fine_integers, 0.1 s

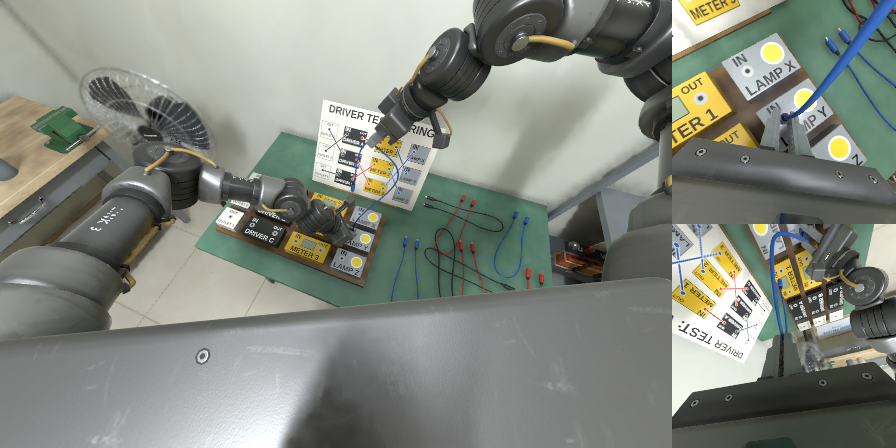R 525 -130 376, 31 40 -87, -80 61 0, 3. L 447 -87 72, 17 -54 -83, -96 -29 0, 12. Base. Camera 115 -4 733, 49 -5 -87, -9 -100 0
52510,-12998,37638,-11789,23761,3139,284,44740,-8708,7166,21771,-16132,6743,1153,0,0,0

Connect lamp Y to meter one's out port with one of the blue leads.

52643,-13105,37559,-11785,23770,3167,0,44621,-8773,5946,21784,-16104,6623,0,16,0,-4
